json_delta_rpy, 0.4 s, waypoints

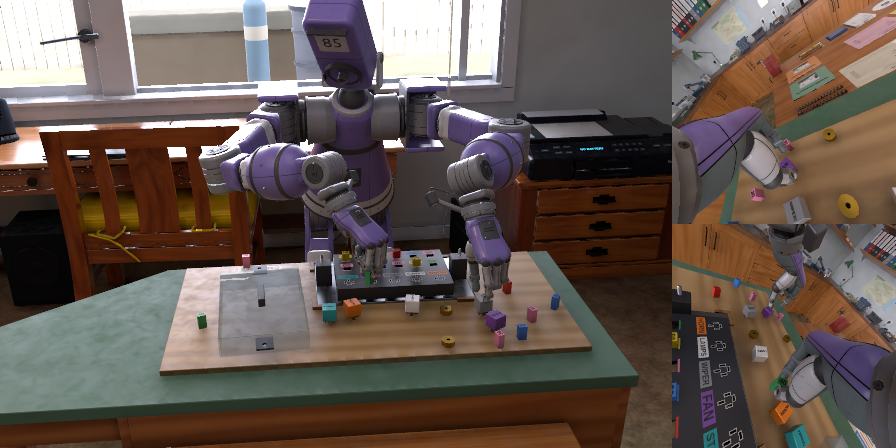R 625 -15 953, 0 -1 -100, 73 69 0, 1, tips 15 35 124, 16 57 125, 6 44 68, -10 40 60. L 713 189 947, -1 0 -100, -98 -21 1, 16, tips 15 -25 124, 15 -69 125, 6 -44 74, -10 -40 66. Base. Camera 1890 -152 1633, -91 5 -41, 7 100 -2

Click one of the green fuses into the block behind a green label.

{"right": {"position": {"x": -68.1, "y": 16.3, "z": 13.9}, "rotation": {"roll": 0.1, "pitch": 0.5, "yaw": -17.3}, "grip": 0.00, "thumb": {"thumb_x": 1.7, "thumb_y": 10.1, "thumb_z": -3.4}, "index": {"index_x": 1.4, "index_y": -9.5, "index_z": -3.3}, "middle": {"middle_x": 0.0, "middle_y": 0.1, "middle_z": -4.3}, "ring": {"ring_x": 0.0, "ring_y": 1.0, "ring_z": -3.0}}, "left": {"position": {"x": 56.8, "y": 22.8, "z": -24.5}, "rotation": {"roll": 0.4, "pitch": -0.8, "yaw": 2.9}, "thumb": {"thumb_x": 0.1, "thumb_y": -0.1, "thumb_z": 0.0}, "index": {"index_x": -0.1, "index_y": 0.5, "index_z": -0.1}, "middle": {"middle_x": -0.4, "middle_y": 0.4, "middle_z": -0.2}, "ring": {"ring_x": 0.0, "ring_y": 0.0, "ring_z": 0.1}}, "base": {"forward": 0.2, "left": -0.1, "turn_left": 0.0}}
